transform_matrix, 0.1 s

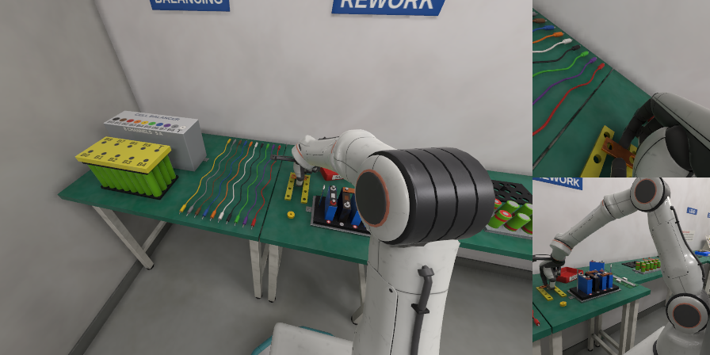R 709 180 10, 6 -1 -100, 100 -4 6, 7, tips 25 45 154, 26 84 157, 9 64 89, -14 61 80, -32 59 72. Base. Camera 23 176 626, 72 16 -67, 22 -98 0
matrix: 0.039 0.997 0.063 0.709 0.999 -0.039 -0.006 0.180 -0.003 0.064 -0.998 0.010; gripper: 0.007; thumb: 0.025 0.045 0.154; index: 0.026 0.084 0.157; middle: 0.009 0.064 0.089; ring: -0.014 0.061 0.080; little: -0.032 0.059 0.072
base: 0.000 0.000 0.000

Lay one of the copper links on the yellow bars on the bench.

matrix: 0.039 0.997 0.068 0.709 0.999 -0.039 -0.003 0.179 -0.001 0.069 -0.998 0.002; gripper: 0.000; thumb: 0.025 0.052 0.151; index: 0.027 0.077 0.154; ring: -0.014 0.060 0.080; little: -0.031 0.059 0.072
